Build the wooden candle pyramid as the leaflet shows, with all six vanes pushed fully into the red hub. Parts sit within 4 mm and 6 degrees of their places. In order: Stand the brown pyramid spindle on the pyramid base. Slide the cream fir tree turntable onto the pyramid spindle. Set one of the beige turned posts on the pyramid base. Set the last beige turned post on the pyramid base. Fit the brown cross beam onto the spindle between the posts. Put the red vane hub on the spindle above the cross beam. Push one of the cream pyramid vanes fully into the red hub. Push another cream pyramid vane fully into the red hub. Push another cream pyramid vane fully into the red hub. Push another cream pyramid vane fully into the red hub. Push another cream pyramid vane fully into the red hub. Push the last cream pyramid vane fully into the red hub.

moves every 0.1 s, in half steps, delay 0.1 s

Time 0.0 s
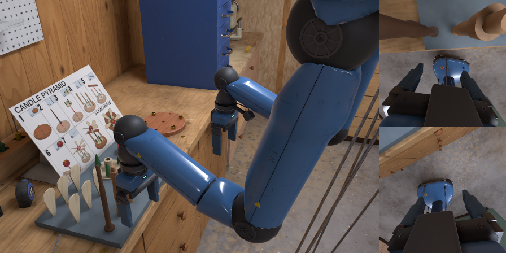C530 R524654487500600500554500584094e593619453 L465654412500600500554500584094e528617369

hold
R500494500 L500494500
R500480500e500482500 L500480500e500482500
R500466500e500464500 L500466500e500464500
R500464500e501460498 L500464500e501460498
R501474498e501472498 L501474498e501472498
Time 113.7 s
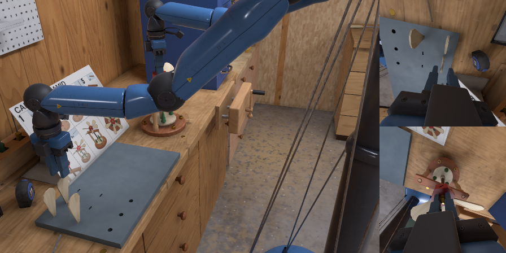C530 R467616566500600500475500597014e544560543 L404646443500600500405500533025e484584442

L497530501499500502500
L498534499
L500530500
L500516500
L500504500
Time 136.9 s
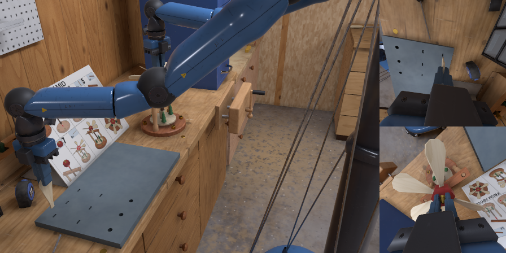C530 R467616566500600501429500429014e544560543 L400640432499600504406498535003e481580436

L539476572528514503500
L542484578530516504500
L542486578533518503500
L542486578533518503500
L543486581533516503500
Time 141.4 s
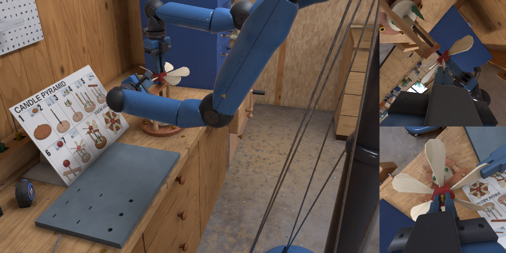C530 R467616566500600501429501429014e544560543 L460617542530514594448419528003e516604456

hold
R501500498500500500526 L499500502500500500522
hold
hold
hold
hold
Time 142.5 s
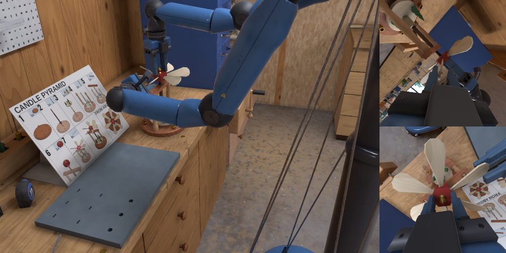C530 R467616566500600501429501429040e544560543 L460617542530514594448419528025e516604456

R503466499498500499500 L486492457
R514458496498500496500 L478490434
R526458492498500492500 L475488420
R541472485498500492500 L473486415
R549482484499500497500 L475486420
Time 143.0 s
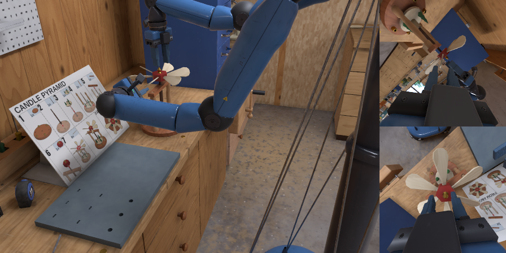C530 R472606564504600499430502429040e545563543 L454614524529514595448419528025e514605450

R539492488505500512500 L481490438
R527492493508500526500 L488492458
R531492490510500531500 L495496481
R542488488510500534500 L499498495
R556484484510500534500
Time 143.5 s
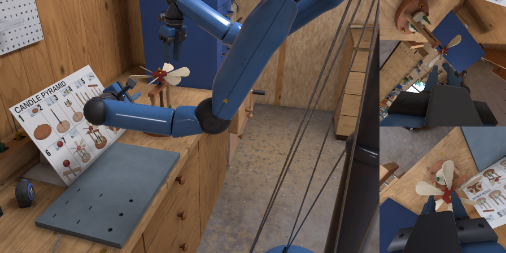C530 R482603561481598506430491429040e560585538 L451613514530514594448419528025e512604447

R565480480510500531500
R560482482506500525500
R546488485504500516500
R523494493
R505498499 L499500502
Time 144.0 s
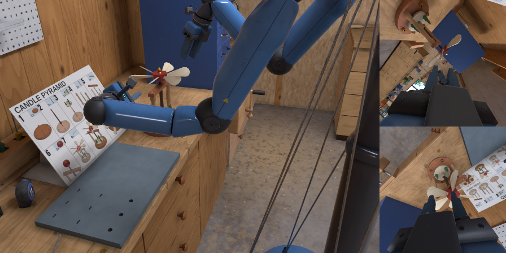C530 R496599557462592512433481428040e576598534 L451612514530514594448419528025e512604447

R499502502500500500500
R500502500
hold
R501498498
hold
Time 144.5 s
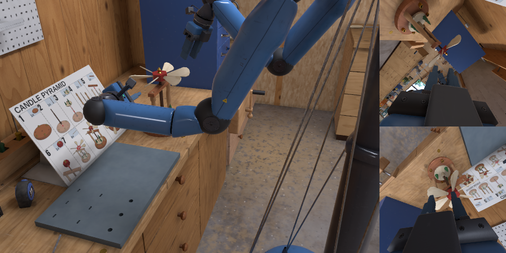C530 R495599558462592512433481428040e576598534 L451613514530514594448419528025e512604447

L501498498
L501498498
hold
hold
hold
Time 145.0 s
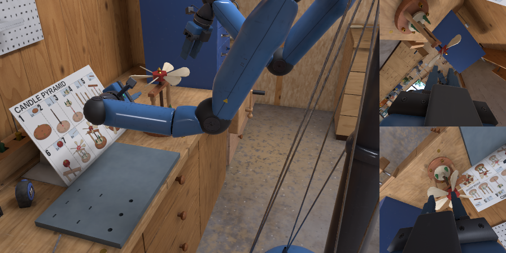C530 R495599558462592512433481428040e576598534 L451612514530514594448419528025e513604447

hold
hold
hold
hold
hold
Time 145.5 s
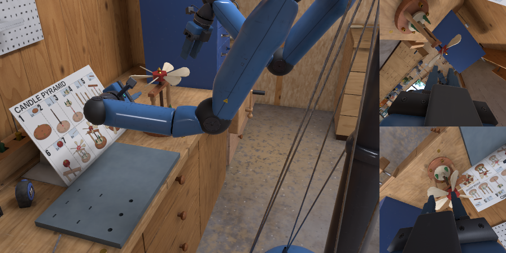C530 R495599557462592512433481428040e576598534 L451612514530514594448419528025e513604447

hold
hold
hold
hold
hold
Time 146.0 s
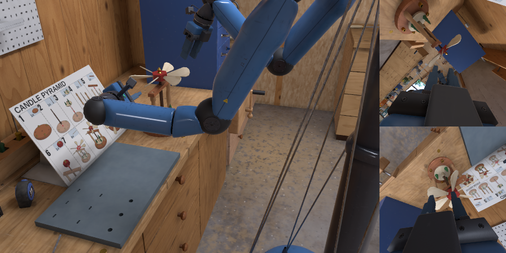C530 R495599558462592512433481428040e576598534 L451612514530514594448419528025e513604447

done
